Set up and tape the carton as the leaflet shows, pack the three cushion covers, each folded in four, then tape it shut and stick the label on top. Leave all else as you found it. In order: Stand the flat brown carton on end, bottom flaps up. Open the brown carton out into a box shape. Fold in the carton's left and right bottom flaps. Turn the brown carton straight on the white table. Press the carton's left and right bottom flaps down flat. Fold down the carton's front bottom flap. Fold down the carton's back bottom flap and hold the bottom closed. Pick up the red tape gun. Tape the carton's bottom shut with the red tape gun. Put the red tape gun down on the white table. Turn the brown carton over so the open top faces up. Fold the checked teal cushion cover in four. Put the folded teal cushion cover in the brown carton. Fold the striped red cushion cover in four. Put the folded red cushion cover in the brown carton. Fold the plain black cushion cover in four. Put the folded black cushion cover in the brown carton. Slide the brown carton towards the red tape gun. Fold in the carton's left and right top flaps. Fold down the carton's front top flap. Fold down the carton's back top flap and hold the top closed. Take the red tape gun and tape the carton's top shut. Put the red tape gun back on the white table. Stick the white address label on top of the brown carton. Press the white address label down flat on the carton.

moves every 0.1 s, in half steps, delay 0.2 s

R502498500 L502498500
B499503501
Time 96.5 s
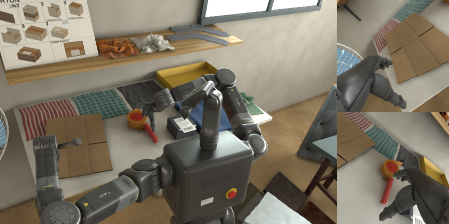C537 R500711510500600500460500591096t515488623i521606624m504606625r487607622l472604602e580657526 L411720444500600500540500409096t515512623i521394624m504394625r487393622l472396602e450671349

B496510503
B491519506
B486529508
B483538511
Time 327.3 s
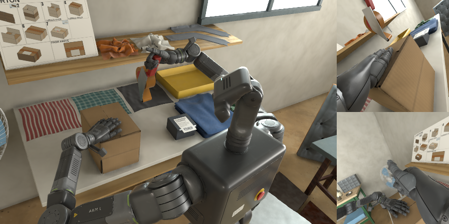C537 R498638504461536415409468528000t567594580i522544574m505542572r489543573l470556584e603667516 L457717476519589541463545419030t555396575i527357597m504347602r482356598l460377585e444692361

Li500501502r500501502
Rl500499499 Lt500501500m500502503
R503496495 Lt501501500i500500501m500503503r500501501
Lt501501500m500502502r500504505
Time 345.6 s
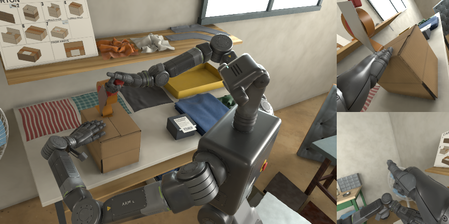C537 R464646463458539418414453521000t567594580i522543574m505540570r489542572l470555583e570622535 L441717470520589541462546419030t555396574i527356596m504346601r482355597l460377585e465693371

Li500500499m500500499r501501502
R503500495 Lm501500500
R508500490 Lt501501501i500501500m500501502
R515502481498500500500 Lt500501501i500501501m500501502
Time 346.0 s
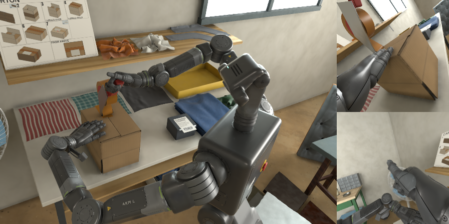C537 R464646462458539418414453521000t567594580i522543574m505540570r489542572l470555583e570622535 L441717470520589541462546420030t556396574i527356596m504345600r482355597l460377585e465694371

R521504472500500500500 Lm500501501
R522504465500500500500 Lt499500501i500501501m500500499
R524504465500500500500 Li500501502r500502502
R525504467500500500500 Lm500501501
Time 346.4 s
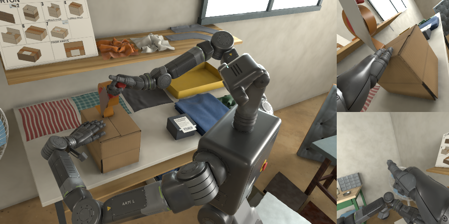C537 R467647457458540419415452520000t567594580i522543574m505540570r489542572l470555583e570615531 L441717470520589541462546420030t555396574i527356596m505346601r483355597l460377585e465694371

R523506469500500500500
R523506469500500500500 Lt501501501r500502502
R523506467500500502500
R525506467500500502500
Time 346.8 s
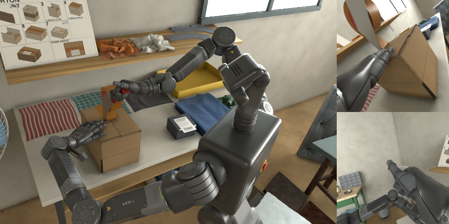C537 R472648451457542420416450519000t567594580i522543574m505540570r489542572l470555583e569609526 L441717470520589541462546420030t556396574i527356596m505346601r482355597l460377585e465694371

R525506467502500500500 Lm500501501
R523506467502500500500 Lm500501502
R523506467500500502500e487484474 Lt500501501
R523506467500500502500e487484474
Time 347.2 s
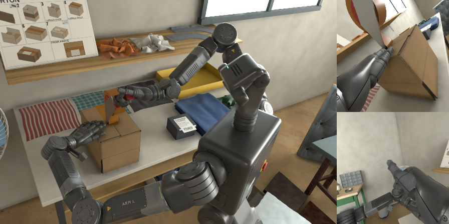C537 R476650444456544421417448517000t567594580i522543574m505540570r489542572l470555583e567604520 L441717470520589541462546420030t556396574i527356596m505346601r482355597l460377585e465694371

R523506467502500500500e489484472 Lt500500501m499502502
R525506467502498500500e489486474 Lt500500501
R525508469502498502500e488494480
R523508469502500502500e486504488 Lm500501501
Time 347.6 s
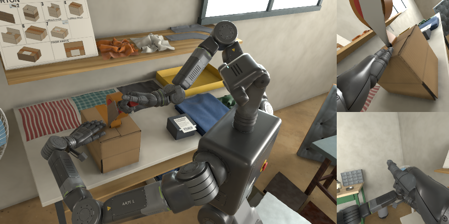C537 R480652437456545422417446516000t567594580i522543574m505540570r489542572l470555583e565600514 L441717470520589541462546420030t556396575i527356597m504346602r482355597l460377585e465693371

R523508469500500502500 Lt501501500r500501502
R523506469502500502500 Li500502502
R523506469502500502500 Lt500501500
R523508467502500502500 Lt499500501r500500501
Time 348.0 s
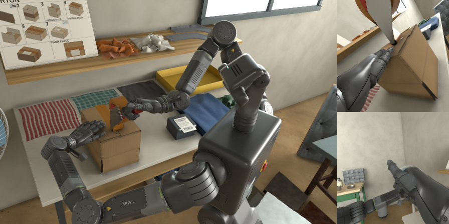C537 R485654430455547424419443514000t567594580i522543574m505540570r489542572l470555583e563599511 L441717470520589542462546420030t555396574i527356597m504346601r482355597l460377585e465694371

R523508469502500502500 Lt500500501
R521508472502500502500 Lm500502502
R518508478 Lr500502502
R512504488498500500500 Lr500501501
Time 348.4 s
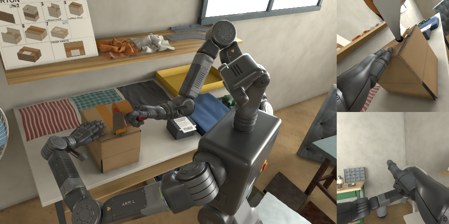C537 R488656424454548426420441512000t567594580i522543574m505540570r489542572l470555583e561597506 L441717470520589542462546420030t556396574i527357597m504346602r482355598l460377585e465694371

Lr500502501
Li500501501r500501500
Lm500501501
Lr500500499
Lr500500499
Lr500500498
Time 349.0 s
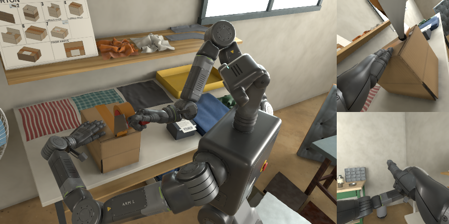C537 R490657422453548426421440511000t567594580i522543574m505540570r489542572l470555583e559596502 L441717470519589542462546420029t555396575i527357597m504347602r482356599l460377585e465694371

R500500502 Lr500500498
R501500504 Lr500500497
Lr500499496
Lt500500499r500498495
Lr500500499
R502500500 Lt501500500r500502503
R505500495498500500500 Lt499500501i500501502r500502503
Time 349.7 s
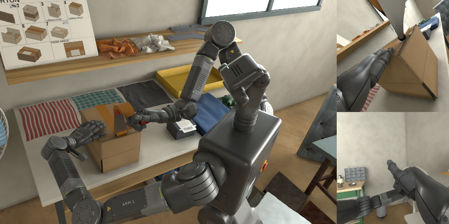C537 R490657422453548426421440511000t567594580i522543574m505540570r489542572l470555583e559596503 L441717470520589542462546420030t555396574i527357597m504346601r482355595l460377585e465694371

R510504490500500500500 Lt500500501r500502503
R512504486500500502500 Lt500501501r500501502
R512504486500500502500 Lt501501501i500500501
R512504486500500502500 Lr500500501
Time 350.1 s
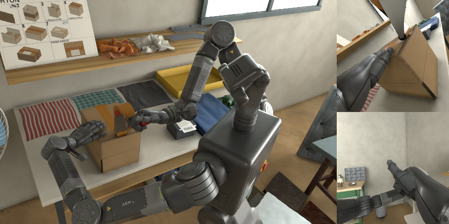C537 R491658421453549427421440511000t567594580i522543574m505540570r489542572l470555583e559596501 L441717470520589541462546420030t555396574i527356597m504346601r482356596l460377585e465694371

R510506488500500500500 Li500502502r500501502
R509508492502500500500 Lm500502502
R505512495502500502500 Li500501501r500500501
R504516497502500502500 Lm500501502
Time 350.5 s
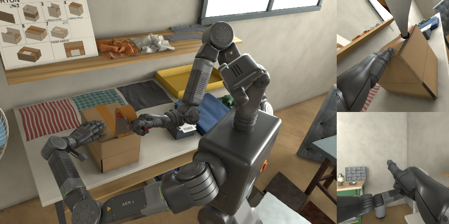C537 R492659418452549428422438510000t567594580i522543574m505540570r489542572l470555583e557595498 L441717470520589542462546420030t555396574i527356597m504346601r482355597l460377585e465694371

R502516500e483518505 Li501500500m500502503
R502516502500500500500e480524516 Li501500499m500501502r500499498
R503518504498500500500e479528518
R501520504498498500500e477530518 Li501500499m500500501r500501500
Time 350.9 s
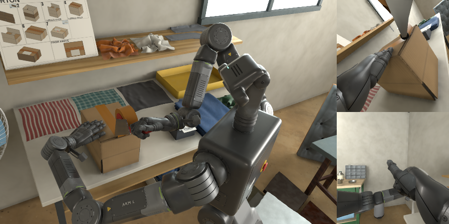C537 R493662417451551430423436507000t567594580i522542574m505540570r489542572l470555583e554596496 L441717470520589542462546420030t556396575i526357598m504347602r482355598l460377585e465694371

R500520502e477532520 Li501500499r500499499
R500520502495500497500e478534522 Li501500498m500501501
R502520502e478538522 Li501500498r500499498
R502520500e478540522 Li501499497m500501501r500498497
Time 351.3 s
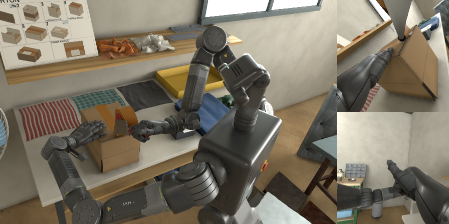C537 R493666417450553432425434504000t567594580i522542574m505540570r489542572l470555583e550602499 L441717470520589542462546420030t556396575i527357598m504347603r482355598l460377585e465694371

R502520500l500498499e478542524 Li501498496m501500500
R502522500491500494500r500499496e476544525 Lt500500499i501497495m500500499r500499499
R502522502489500494500e476546527 Li501497494r500499499
R502522502e476550527 Li501497494m500500499r500499498
